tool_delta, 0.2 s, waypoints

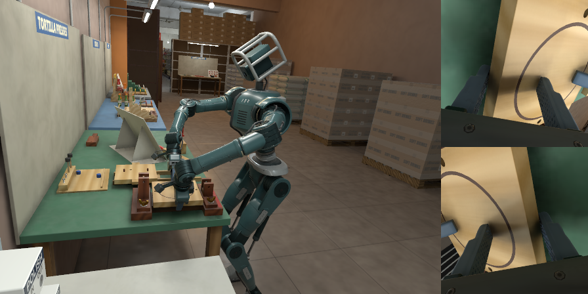R -158 527 1135, 14 82 -55, -20 57 80, 57. L -121 527 998, -15 81 56, -21 -58 79, 57. Base. Camera 1387, 2 29 96, 100 -8 0

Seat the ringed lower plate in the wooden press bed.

R499493503502500500498 L501504506500500501498 B500500500
